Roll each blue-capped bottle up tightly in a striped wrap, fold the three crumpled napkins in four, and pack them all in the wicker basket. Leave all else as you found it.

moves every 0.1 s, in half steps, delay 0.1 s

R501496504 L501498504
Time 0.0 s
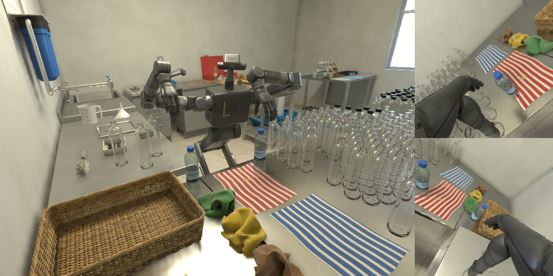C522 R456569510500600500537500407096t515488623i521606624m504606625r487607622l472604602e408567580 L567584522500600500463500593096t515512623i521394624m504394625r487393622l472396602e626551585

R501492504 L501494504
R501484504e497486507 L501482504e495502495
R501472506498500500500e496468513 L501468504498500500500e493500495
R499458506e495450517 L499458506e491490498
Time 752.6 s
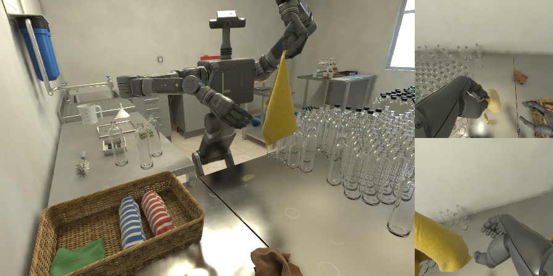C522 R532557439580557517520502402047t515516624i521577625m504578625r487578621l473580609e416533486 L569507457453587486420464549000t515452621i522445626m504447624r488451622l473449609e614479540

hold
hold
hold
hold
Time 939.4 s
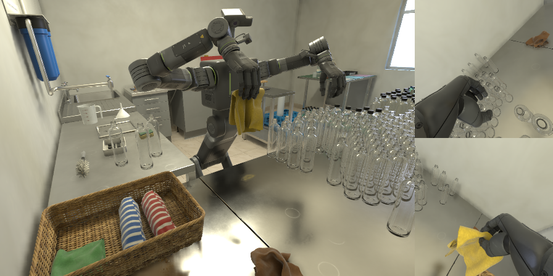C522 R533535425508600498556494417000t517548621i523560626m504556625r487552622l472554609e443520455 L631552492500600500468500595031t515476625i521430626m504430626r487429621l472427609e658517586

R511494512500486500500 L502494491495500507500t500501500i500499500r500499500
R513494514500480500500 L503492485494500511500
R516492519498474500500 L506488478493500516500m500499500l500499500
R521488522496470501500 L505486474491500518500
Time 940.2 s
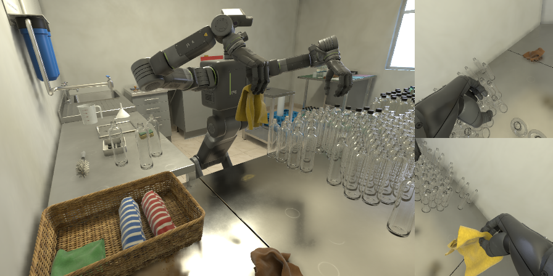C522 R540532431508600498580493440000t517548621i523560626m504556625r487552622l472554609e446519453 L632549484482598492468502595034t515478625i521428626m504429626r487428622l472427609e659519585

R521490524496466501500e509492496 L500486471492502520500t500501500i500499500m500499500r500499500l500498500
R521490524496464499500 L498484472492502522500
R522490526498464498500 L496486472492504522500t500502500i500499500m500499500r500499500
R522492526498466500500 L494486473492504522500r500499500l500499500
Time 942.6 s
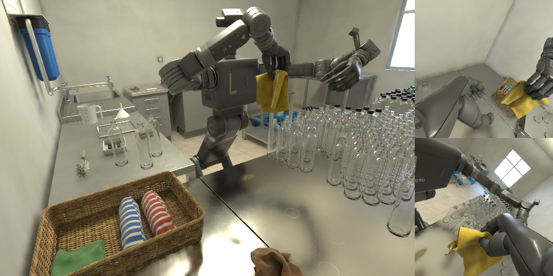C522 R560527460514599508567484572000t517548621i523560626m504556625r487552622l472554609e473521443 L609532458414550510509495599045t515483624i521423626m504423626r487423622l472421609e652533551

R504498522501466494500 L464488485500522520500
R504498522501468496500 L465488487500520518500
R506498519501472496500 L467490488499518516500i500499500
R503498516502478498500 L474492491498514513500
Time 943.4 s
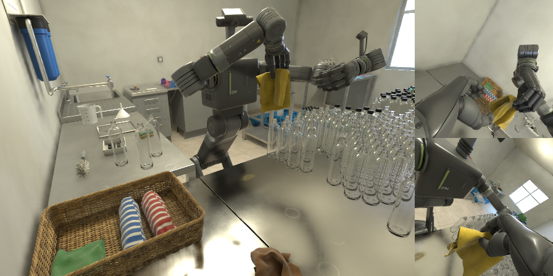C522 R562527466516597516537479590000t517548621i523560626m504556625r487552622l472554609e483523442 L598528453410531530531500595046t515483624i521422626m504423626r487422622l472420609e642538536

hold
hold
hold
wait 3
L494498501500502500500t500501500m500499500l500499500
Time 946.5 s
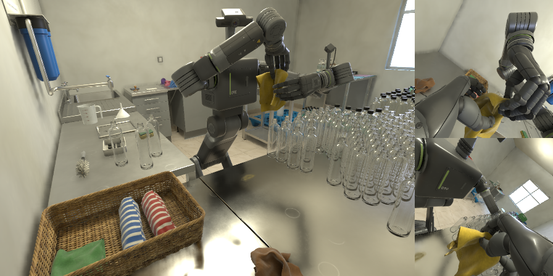C522 R562527466516597516537479590000t517548621i523560626m504556625r487552622l472554609e483523442 L566535457416524549551500586058t515489625i521416626m504417626r487417622l472414609e632549527

hold
hold
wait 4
L504496501
L508494498t500501500r500499500l500499500
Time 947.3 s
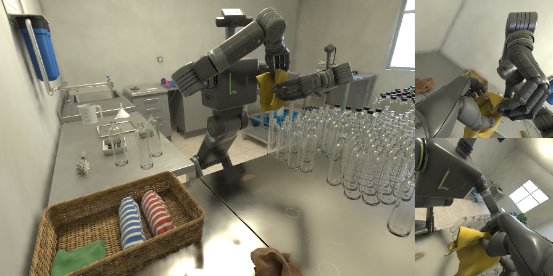C522 R562527466516597516537479590000t517548621i523560626m504556625r487552622l472554609e483523442 L566535457416524549551500586058t515489625i521416626m504417626r487417622l472414609e632549527

L513490493
L516490491t500503500i500498500m500498500r500497500
L523492491l500499500
L528494496i500497500m500497500l500498500
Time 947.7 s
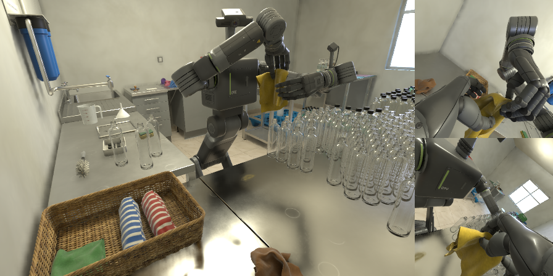C522 R562527466516597516537479590000t517548621i523560626m504556625r487552622l472554609e483523442 L568534455416524549551500586060t515491625i521416626m504416626r487415622l472413609e631548526

L529496502t500505500i500494500m500494500r500495500l501497500
L526498507t500503500i500497500m500497500r500497500l501500500
L520500508t500506500i500495500m500495500r500494500l500495498
L514500507
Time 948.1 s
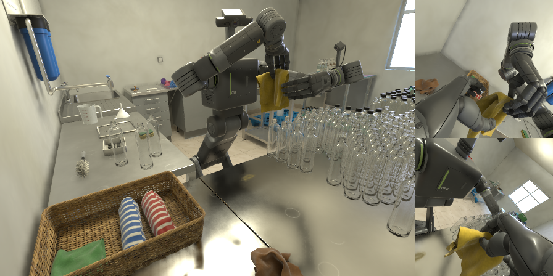C522 R562527466516597516538479590000t517548621i523560626m504556625r487552622l472554609e483523442 L573534455416524549551500586069t515495625i521411626m504411626r487410622l473411609e632547526

Ll500497499
L503498504
L501498504
Ll500499500
Ll500499500
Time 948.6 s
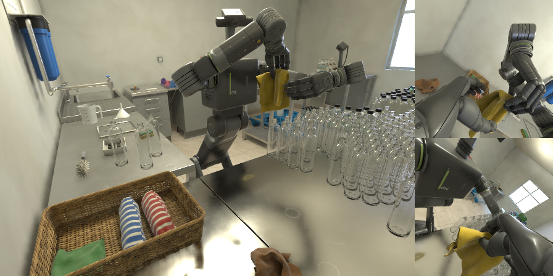C522 R562527466516597516537479590000t517548621i523560626m504556625r487552622l472554609e483523442 L575534455416524549551500586076t514499625i521408626m504408626r487407622l473407608e632547527

L499498504l500499500
L497498507
L493498507
L490500510
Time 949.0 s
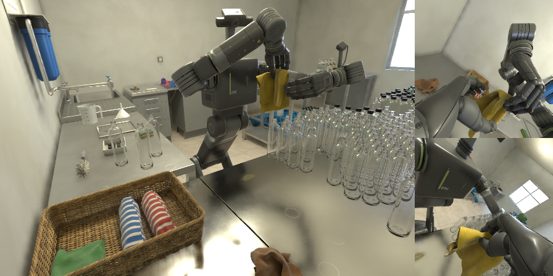C522 R562527466516597516537479590000t517548621i523560626m504556625r487552622l472554609e483523442 L575534455416524549551500586077t514499625i521408626m504408626r487407622l472406607e633547527

L486500511
L484500513
L484498513
L484500513
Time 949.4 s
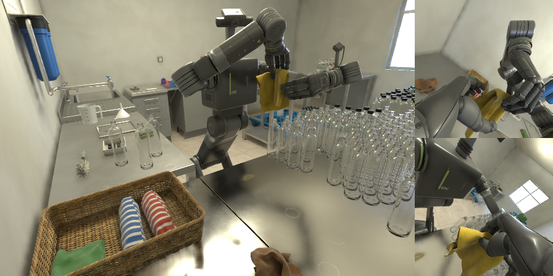C522 R562527466516597516537479590000t517548621i523560626m504556625r487552622l472554609e483523442 L572534457416524549551500586077t514499625i521408626m504408626r487407622l473406608e633548528

L484500513
L486500511
L488498511
L491498508
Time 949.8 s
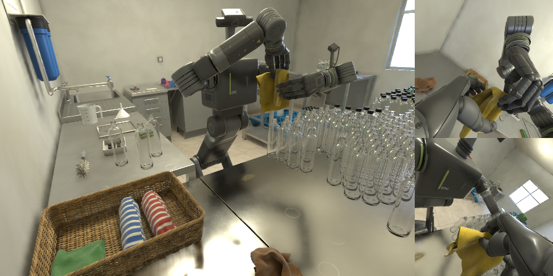C522 R562527466516597516537479590000t517548621i523560626m504556625r487552622l472554609e483523442 L569535459416524549551500586077t514499625i521408626m504408626r487407622l473406608e634550529

L495498507
hold
L499498504
Le502492500
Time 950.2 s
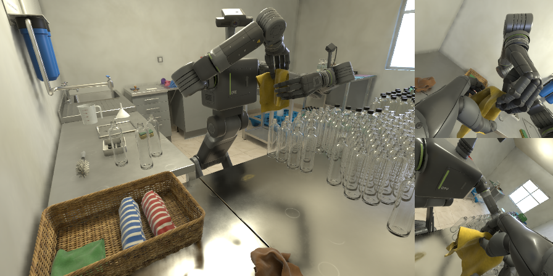C522 R562527466516597516537479590000t517548621i523560626m504556625r487552622l472554609e483523442 L568535460416524549551500586077t514499625i521408626m504408626r487407622l473406608e634550529

hold
hold
Lt501498500i500501500m500502500r500503500l500501501
Lt501497500i499500500m500500499
Lt501488500i500505500m500503499
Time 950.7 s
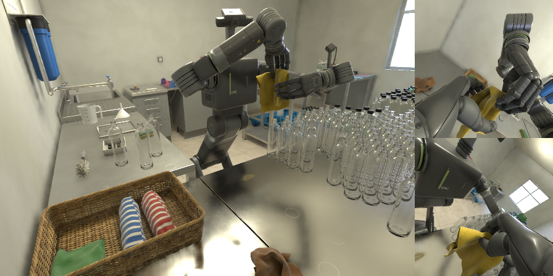C522 R562527466516597516537479590000t517548621i523560626m504556625r487552622l472554609e483523442 L568535460416524549551500586076t515499625i521408626m504408626r487407622l473407608e635550529

Lt500500499i500499500m500500499
Lt500493500i500504500m500504500r500503500l500503501
Lt499502500i500500499m500502501r500502500
Li500503499m500502500r500502500l500502501
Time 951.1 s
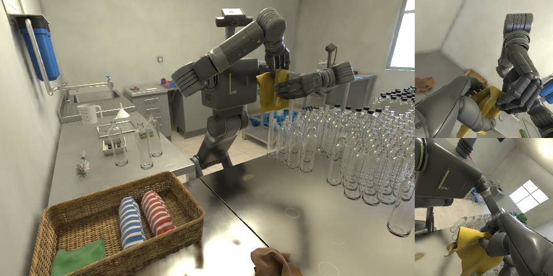C522 R562527466516597516537479590000t517548621i523560626m504556625r487552622l472554609e483523442 L568535460416524549551500586068t515493624i521409626m504410625r487410622l472408608e635550529

Li500501500m500501500
Lt500498500i500503500m500503500r500503500l500503500
Lm500501500
L501498504t501489500i500506500m500502500r500506500l500505500
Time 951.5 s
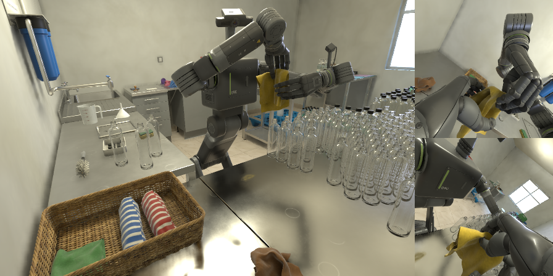C522 R562527466516597516537479590000t517548621i523560626m504556625r487552622l472554609e483523442 L568535460416524549551500586065t515493625i521413625m504413625r487412622l473411609e635550529

Lt500499500i500502500r500503500l500501500
Lt500493499i500505500m500504500r500506500l500505500
Lt500502500i500501500m500502500r500501500l500501500
Lt500497500i500502500r500503500l500503500
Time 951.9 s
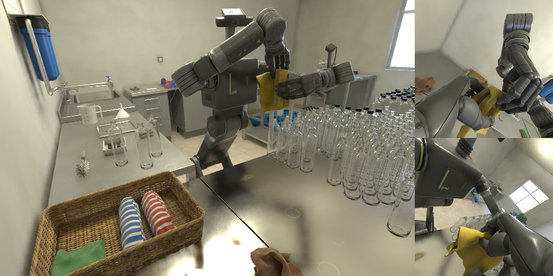C522 R562527466516597516537479590000t517548621i523560626m504556625r487552622l472554609e483523442 L568535460416524549551500586056t515487624i521417625m504416625r487418622l473416609e635550529

Lt500489499i500507500m500503500r500504500l500504500
Lt499500500i500501500m500501500r500502500l500501500
Lt500494499i500504500m500504500r500504500l500504500
L501498504t500503500i500501500r500501500l500501500
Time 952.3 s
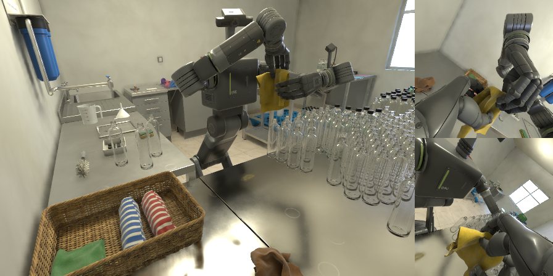C522 R562527466516597516537479590000t517548621i523560626m504556625r487552622l472554609e483523442 L568535460416524549551500586045t515480624i521422625m504418625r487422622l473420609e635550529

Lt500499500i500501500m500501500r500503500l500503500
Lt500494500i500504500m500501500r500503500l500503500
Lt501488498i500506499m500503499
Lt501487498i500507499m500504499r500503500l500502500
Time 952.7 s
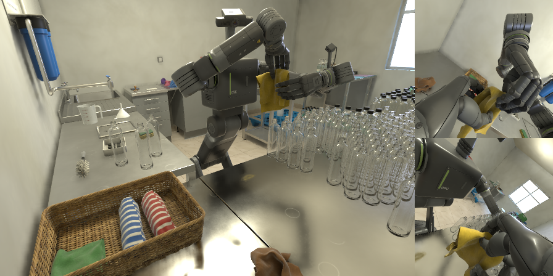C522 R562527466516597516537479590000t517548621i523560626m504556625r487552622l472554609e483523442 L568535460416524549551500586039t515477624i521425625m504421625r487425622l472424609e635550529

Lt501485496i500509498m500506499r500504500l500503500
Lt501488497i500508499m500506500l500504500
Lt501490498i500507499m500506500r500504500l500504500
Lt500492498i500506499m500505499r500504500l500505500
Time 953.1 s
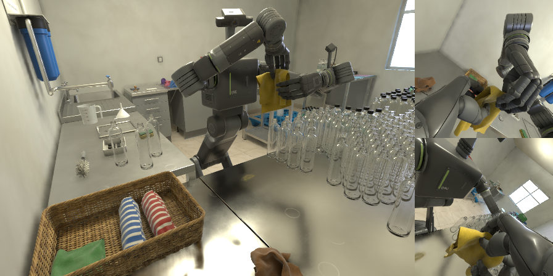C522 R562527466516597516537479590000t517548621i523560626m504556625r487552622l472554609e483523442 L568535460416524549551500586014t517461620i521436623m504428624r487430622l472428609e635550529

L501498504t500495499i500505499m500505499r500505500l500505500
Lt500496499i500504500m500504500r500504500l500504500
Lt500496499i500503500m500504500r500504500l500503500
Lt500493498i500505499m500504500r500503500l500503500
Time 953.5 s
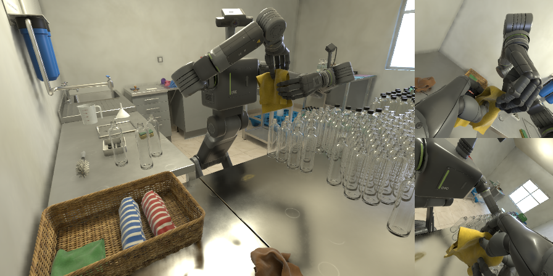C522 R562527466516597516538479590000t517548621i523560626m504556625r487552622l472554609e483523442 L568535460416524549551500586004t517456620i521441623m504433624r487435622l472433609e635550529

Lt501489496i500508498m500505499r500503500l500503500
Lt501487495i500510497m500505499r500503500l500503500
Lt501485493i499512496m500505498r500503500l500503500
Lt501484493i499513496m500505499r500503500l500503500
Lt502484492i499514495
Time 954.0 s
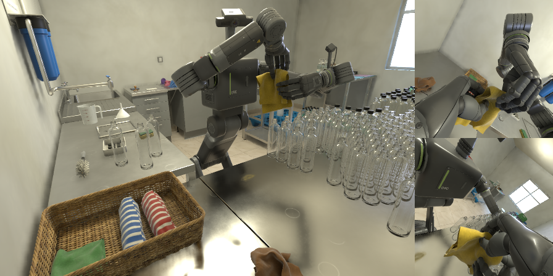C522 R562527466516597516538479590000t517548621i523560626m504556625r487552622l472554609e483523442 L568535460416524549551500586000t517454620i521440624m504439623r487440622l472438609e635550530

L501498506t502483492m500505499r500502500l500502500
Lt502482491i499516494r500502500l500502500
Lm501505498r500502500
hold
Lr500501500l500501500
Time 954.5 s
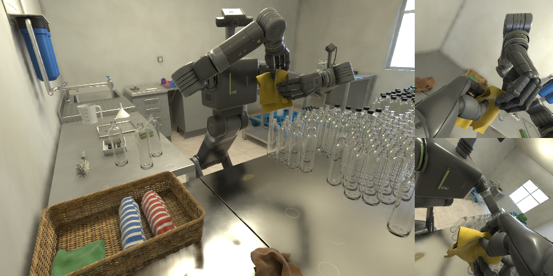C522 R562527466516597516538479590000t517548621i523560626m504556625r487552622l472554609e483523442 L568535460416524549551500586000t517454621i521440625m504440624r487443622l472441609e635550530

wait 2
Lt502481491
hold
Li499517494m500505499r500501500
Lt502481490m500506498l501501500
Li500518493
Li500518493r500501500l500501500
Ll500501500
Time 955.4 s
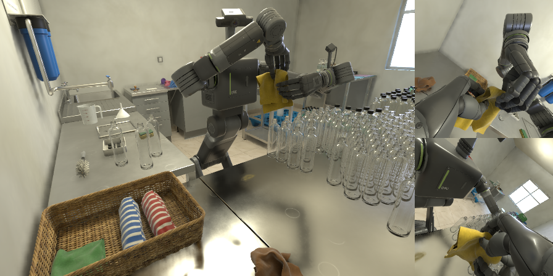C522 R562527466516597516538479590000t517548621i523560626m504556625r487552622l472554609e483523442 L568535460416524549551500586000t517454621i521440625m504441624r487444622l473442609e635550530

hold
hold
hold
hold
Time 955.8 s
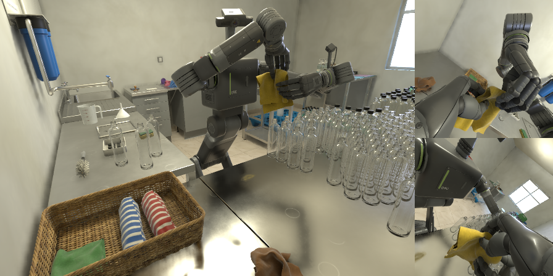C522 R562527466516597516537479590000t517548621i523560626m504556625r487552622l472554609e483523442 L568535460416524549551500586000t517454621i521440625m504441624r487445622l473443609e635550530

R499494504t502517492i497482493m501494497r500501500l500501501
R499490504t500506497i497488495m501497498r500503500l500503501
R499484504t499487503i498501499m500506500r500510500l500510500
R499480504t499487503i499498499m500502500r500506500l500505499 L502498502
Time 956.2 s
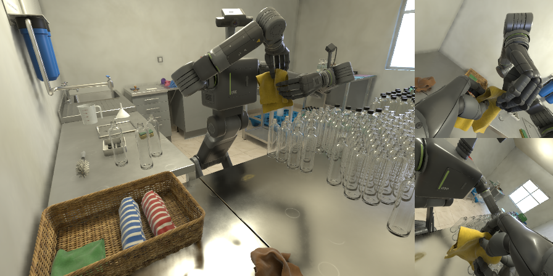C522 R562526466516597516538479590000t516548621i522560626m504556625r487553622l472555610e483523442 L568535460416524549551500586000t517454621i521440625m504441624r487445622l473443609e635550530

R498476502t500482503i500505500m500508501r500508499l500506500 L506498501
R496474503t499492501i500503500m500502500r500503500l500503500 L508498500
R493474504t500492500i500507500m500507500r500508500l500508500 L512498500
R491476504t500499500i500502500m500501500r500503500l500504500 L514498497
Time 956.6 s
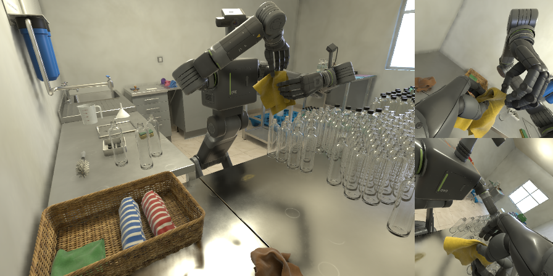C522 R562522466516597516537479590017t515531624i521562625m504563625r487562621l473563609e484521442 L569535460416524549551500586000t517454621i521440625m504441624r487445622l473443609e635550530

R491478504t500494500i500506500m500506500r500507500l500507500 L514498497
R491480504t500498500i500502500m500502500r500502500l500503500 L512500498
R493484504t500494500i500506500m500506500r500505500l500506500 L512500498
R495490503 L510498498
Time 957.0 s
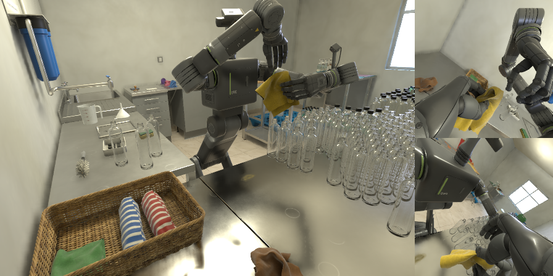C522 R560518466516597516537479590026t515526624i521567625m504568625r487569622l473570609e484519442 L572535458416524549551500586000t517454621i521440625m504441624r487445622l473443609e634549529

R492494502500504502500r500503500 L508496500500498498500
R487496498499510504500 L509496502497496496500
R483498495499518506500e470490504 L513494502497494495500
R478498492500522508500t500499500r500501500 L516494501494490493500
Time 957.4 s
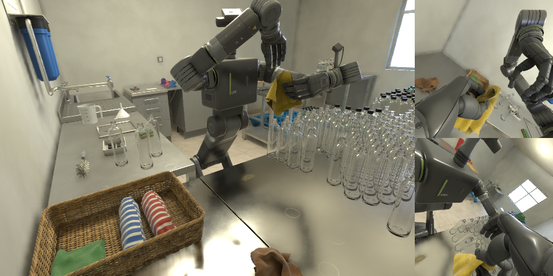C522 R558517466516598515540479589034t515522624i521571625m504572625r487572622l473574609e482519442 L573535458416525548550500587000t517454621i521440625m504441624r487445622l473443609e635548529

R471498489500528510500 L520492500494488491500
R469498488500530510500 L520492500494488489500
R471498488500532510500 L520492500494488489500
R471496486502532512500i500501500m500501500l500501500 L520492498494486489500
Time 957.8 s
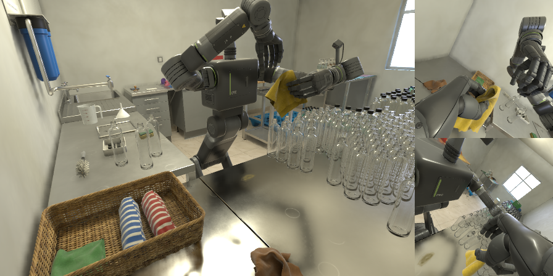C522 R553517463512598513557483580035t515522624i521572625m504572625r487573622l473574609e474517444 L577534457415532541543500590000t517454621i521440625m504441624r487445622l473443609e638547532

R473498485502530512500 L518492500496486489500
R473498485504532511500t500499500r500501500 L520490500496486489500
R474498485504532511500 L516490501495486487500
R476496484506532509500 L516492501495486487500
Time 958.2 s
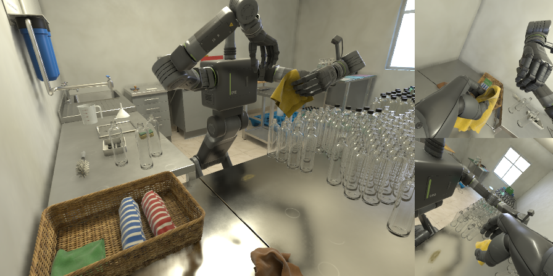C522 R547517460507599513574486565036t515521624i521572625m504573625r487573622l473575609e466517445 L581533456414540532535500594000t517454621i521440625m504441624r487445622l473443609e641544535

R479498486506530509500 L513492504495486487500
R480498484508532509500e467496511 L513490504496486489500e519476523
R483498485508532509500 L511490502498486488500e517472521
R482500483509532506500i500501500m500501500l500501500 L511492504497484486500e513478516
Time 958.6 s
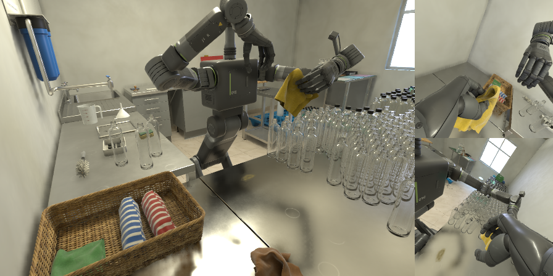C522 R542517456503599517588489547037t515521624i521572625m504573625r487574622l473575609e460517447 L583532455415549522525500597000t517454621i521440625m504441624r487445622l473443609e644540539

R484504483511530506500 L507492505499484486500e511480514
R486506480513530505500 L507488505498486488500e511476516
R486510480513530505500 L507492503500486488500
R486512480515528505500 L509492502500486488500
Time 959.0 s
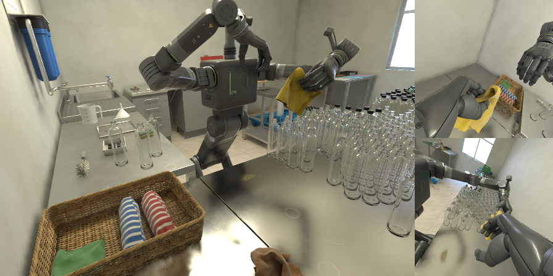C522 R538518452503597524596490526038t515521624i521573625m504573625r487574622l473576609e454518449 L585531454418556513515500599000t517454621i521440625m504441624r487445622l473443609e647535543

R488512480515528505500 L507490503498484488500
R490514480517528505500t500499500r500501500 L505492505498486488500
R490514480517528505500 L505492505500486488500
R492516479517528503500 L505492505500486488500
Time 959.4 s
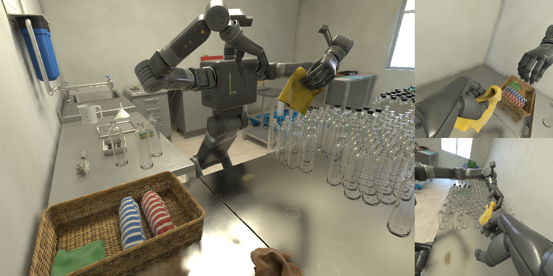C522 R536521448506594534600492505038t515521624i521573625m504574625r487574622l473576609e449520451 L586530454422563504505500600000t517454621i521440625m504441624r487445622l473443609e649531546

R492516479517528503500 L505492503500484488500
R492518481517528503500l500501500 L503492505500484488500
R494520483517528503500 L503492505502484487500
R494520483519530502500 L503492505502484487500
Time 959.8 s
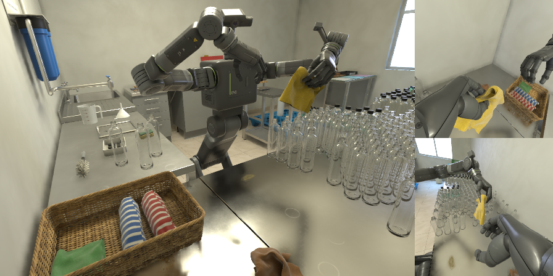C522 R534524443512589543599495485038t515520624i521573625m504574625r487574622l473576609e445523453 L588529454428569496494499600000t517454621i521440625m504441624r487445622l473443609e650525548

R497518484518528500500 L501492504500484488500
R499520486518528500500i500501500m500501500 L501492504500484488500
R502520489516528499500 L499492504502482487500
R504520491516530497500 L501492506502482487500
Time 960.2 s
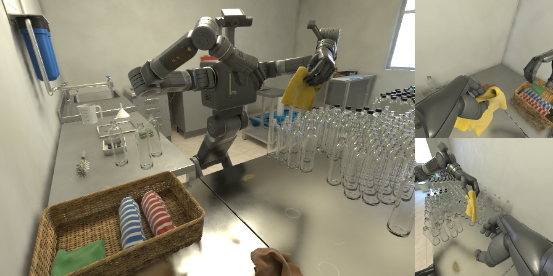C522 R534529440520583552594499465039t515520624i521574625m504574625r487574622l473577609e441526455 L588529454435575489483500599000t517454621i521440625m504441624r487445622l473443609e650520550

R509518496515530495500 L499494506502482487500
R514518499515528493500t500499500r500501500 L499494506502482489500
R521518502514528491500 L497494505504484489500
R523520503514528489500 L499494504504484489500
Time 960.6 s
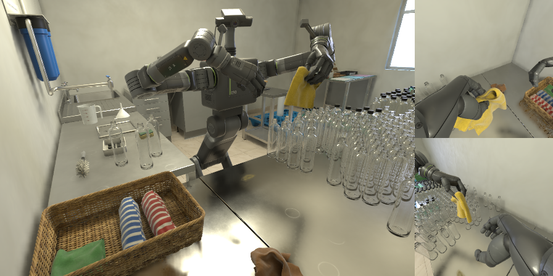C522 R536533438534576555585501447040t515520624i521574626m504574625r487575622l473577609e436528458 L588528454443580482471500596000t517454621i521440625m504441624r487445622l473443609e649514551

R526518507514528487500 L497496505504484491500e487466496
R528518507514528487500l500501500 L499494504502484491500i499518493
R530518508513528485500 L499494504504484491500
R531518510513526485500 L499496504504484491500t501480490
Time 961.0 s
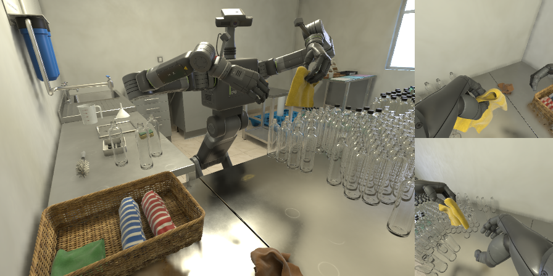C522 R542537438550567554573501432040t515519624i521574626m504574625r487575622l473577609e433530461 L588527454451584478460500592000t517454621i521440626m504441624r487445622l473443609e647507550

R529518512511524485500 L499496504503484493500
R527514511509522486500 L499496504503486493500
R523510512508518488500 L501496504503490495500i498519493m500506498r500501500
R518506511506514491500 L500496502503492495500l500501500
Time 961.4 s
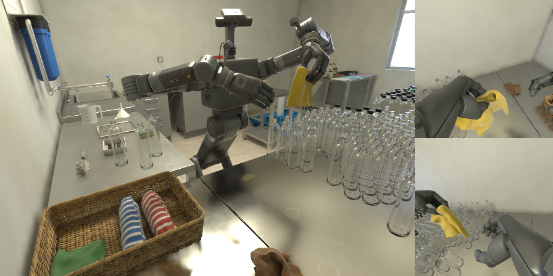C522 R548540439565557550560500420040t515519624i521574626m504574625r487575622l473578609e430532463 L588527454458587476451500587000t517453621i522440626m504441624r487445622l473443609e644503549

R509504506 L500498502
Lt502479489i498520492r500501500
L501498504m500506498l500501500
hold
